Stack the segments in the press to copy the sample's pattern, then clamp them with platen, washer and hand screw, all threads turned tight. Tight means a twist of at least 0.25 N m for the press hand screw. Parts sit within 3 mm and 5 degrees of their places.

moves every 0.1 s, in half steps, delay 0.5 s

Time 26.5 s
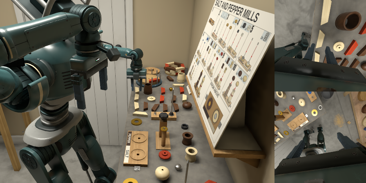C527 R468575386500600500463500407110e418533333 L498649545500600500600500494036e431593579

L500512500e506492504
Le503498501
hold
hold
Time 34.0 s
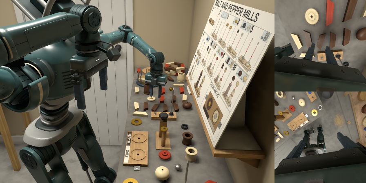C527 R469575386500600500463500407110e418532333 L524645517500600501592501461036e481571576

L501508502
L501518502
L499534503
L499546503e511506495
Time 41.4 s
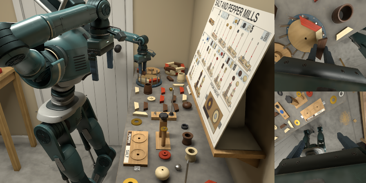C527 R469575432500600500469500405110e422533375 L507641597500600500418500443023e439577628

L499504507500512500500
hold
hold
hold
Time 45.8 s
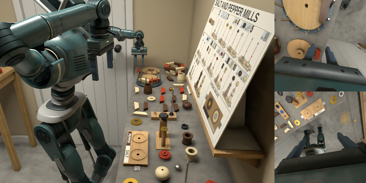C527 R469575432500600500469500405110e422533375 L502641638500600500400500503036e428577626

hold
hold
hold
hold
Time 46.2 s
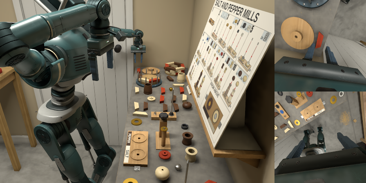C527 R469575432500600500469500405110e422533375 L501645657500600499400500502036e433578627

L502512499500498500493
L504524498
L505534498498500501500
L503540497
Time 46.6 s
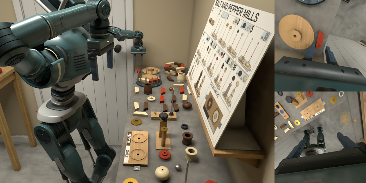C527 R469575432500600500469500405110e422533375 L501647658500600500400500502036e433578627

L500544500
L500544500
L500538500e508512499
L500528500
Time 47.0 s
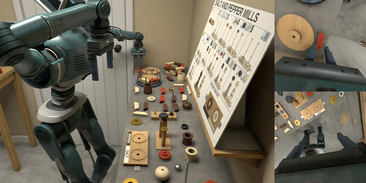C527 R469575432500600500469500405110e422533375 L502650658500600500400500501029e434578627

L498516501
hold
hold
hold
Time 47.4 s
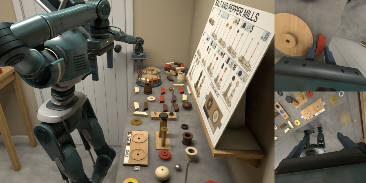C527 R469575432500600500469500405110e422533375 L502659657500600499400500501029e437579627

L500500500500500500471
hold
hold
hold
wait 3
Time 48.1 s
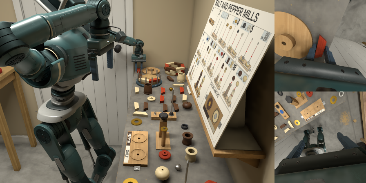C527 R469575432500600500469500405110e422533375 L502662657500600500400500501029e438581627

hold
L500486500
L500470500
L500442500
L501422497500496500500e478492499
L504420489500484500500
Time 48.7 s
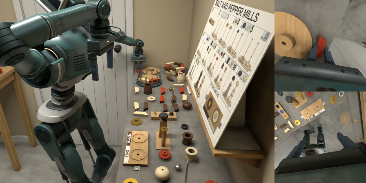C527 R469575432500600500469500405110e422533375 L502662657500600500400500501023e438581627

L506434480500466500500
L510460463500440500500
L514482448500418500500e498500501
L518496437500402500500e497508499
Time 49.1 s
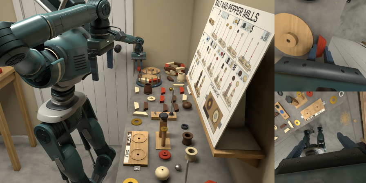C527 R469575432500600500469500405110e422533375 L502653657500600500400500501023e435579627

L521500429499392498500e504506500
L520500428499386498500e504502500
L520500428497386499500e509504500
L521500429497388499500e512500501
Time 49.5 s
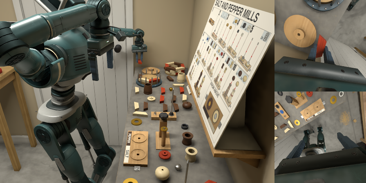C527 R469575432500600500469500405110e422533375 L503642651500600500405500469023e433577627

L518500433499394498500e516498502
L515500441500406500500e513504501
L513500455498424501500
L510504469497448499500
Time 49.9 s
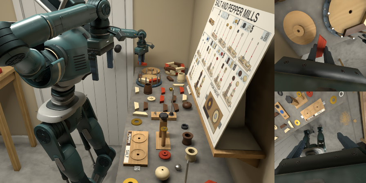C527 R469575432500600500469500405110e422533375 L507641637500600500456500410023e433578627

L504508481500470500500
L502504490500486500500
hold
hold
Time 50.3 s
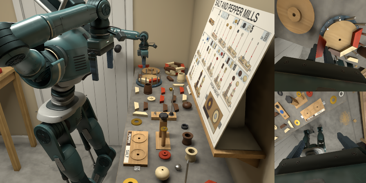C527 R469575432500600500469500405110e422533375 L511641625500600500519500402023e436578627

hold
hold
hold
hold
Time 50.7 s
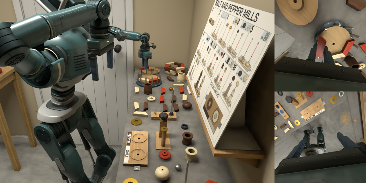C527 R469575432500600500469500405110e422533375 L512642620500600500545500411023e438578627

L503510501500498500500
L507522501
L505538502500498500500
L503548501
L497542499
L496528500e502508499
L495518498
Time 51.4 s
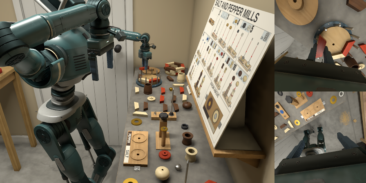C527 R469575432500600500469500405110e422533375 L513644620500600499546500411023e438578627

L496512500
L496508500
hold
hold
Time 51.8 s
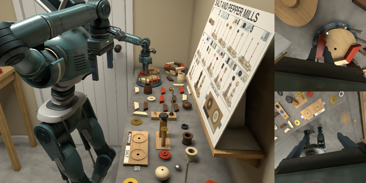C527 R469575432500600500469500405110e422533375 L513652620500600500546500411023e441577627

hold
hold
L500500500500500500513
hold
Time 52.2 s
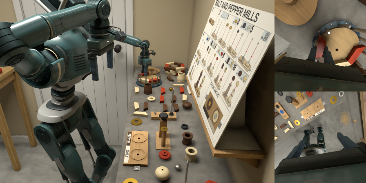C527 R469575432500600500469500405110e422533375 L512655620500600500546500411023e440578627

hold
hold
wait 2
L500486500
L502470499
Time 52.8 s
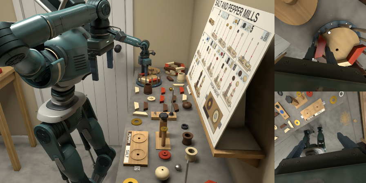C527 R469575432500600500469500405110e422533375 L512655620500600499546499411036e440578627

L508450492500498500500
L515440480500494500500
L533452457500484500500
L553470433500476500500
L571486409500470500500
L581496396500466500500
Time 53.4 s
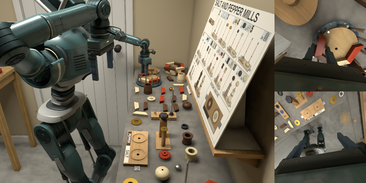C527 R469575432500600500469500405110e422533375 L512650620500600499546499411036e439578627

L582502394498464501500
L585500390498464501500
L584500393500464500500
Re501500502 L585500390499464498500e615476438
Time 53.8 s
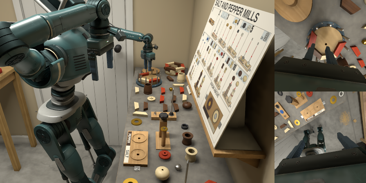C527 R469575432500600500469500405110e422533375 L519642611500600500555499417036e446576627

L584500393499464498500
L587496391501462497500
L584500393500464500500
L582502394499464498500
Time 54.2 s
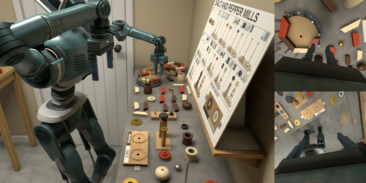C527 R469575432500600500469500405110e422533375 L536641589500600500575500433036e470572622

L570510410499470498500
L554518430499476498500
L534524459500486500500
L517526484500494500500
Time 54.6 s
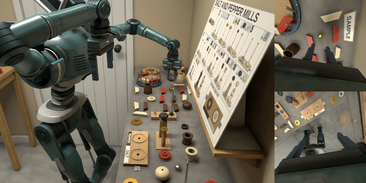C527 R469575432500600500469500405110e422533375 L557641562500600500591500459036e499567601

L505518498
hold
hold
hold
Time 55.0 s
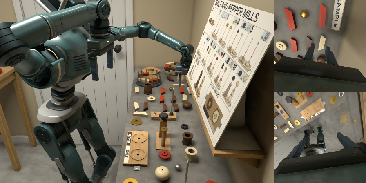C527 R469575432500600500469500405110e422533375 L569643546500600500597500477036e509569587

hold
L499506498
L497516499
L495534498
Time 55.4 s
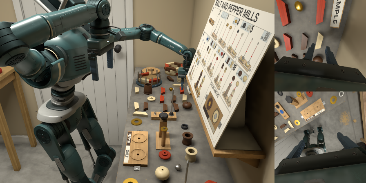C527 R469575432500600500469500405110e422533375 L571647543500600500598500480036e511571584

L494548496
L496552495
L497550499
L498538501499500498500
L500524500
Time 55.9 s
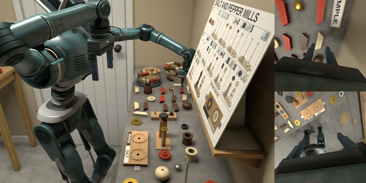C527 R469575432500600500469500405110e422533375 L571648543500600500598500480036e511572584

L500510500
hold
hold
L500500500500500500464
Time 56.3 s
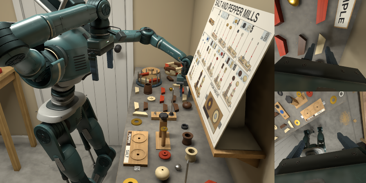C527 R469575432500600500469500405110e422533375 L570660543500600500598500480036e512577581

hold
hold
hold
hold
hold
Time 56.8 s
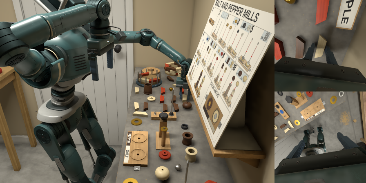C527 R469575432500600500469500405110e422533375 L570662543501600500598499480036e512578581

hold
hold
L500488500
L500474500e500480504
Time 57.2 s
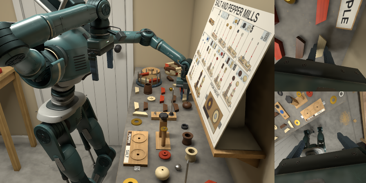C527 R469575432500600500469500405110e422533375 L570662543501600500598499480023e512578581

L500448500
L499428503500502500500
L494422511501508502500
L486430524501516502500
L474454544500532500500
L463478565500548500500
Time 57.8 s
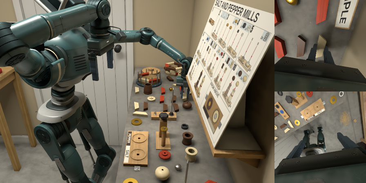C527 R469575432500600500469500405110e422533375 L570656543501600500598499480023e512574583

L450494585501562502500
L442498602501572502500
L439500608501578502500
L436500613503582501500
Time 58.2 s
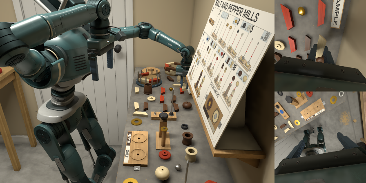C527 R469575432500600500469500405110e422533375 L567642548501600500594499467023e507568590

L436500613502584499500
L438500611500582500500
L436502613501584502500
L436502613501584502500
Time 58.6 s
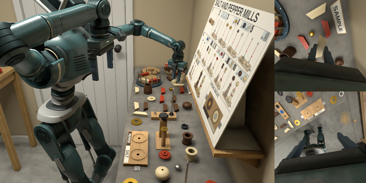C527 R469575432500600500469500405110e422533375 L557641565501600500572499431023e498568603

L440500607503578501500
L446500596503572501500
L454502579503560501500e442516513
L465504564501548502500
